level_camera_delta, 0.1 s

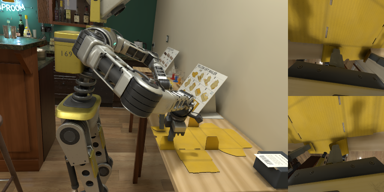R 162 437 778, -5 95 30, 15 30 -94, 0. L 138 459 922, 6 94 -34, 15 -34 -93, 0. Base. Camera 480, 3 32 95, 99 -11 0

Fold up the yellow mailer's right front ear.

R499520509504500501500 L500504500500500500500 B500500500
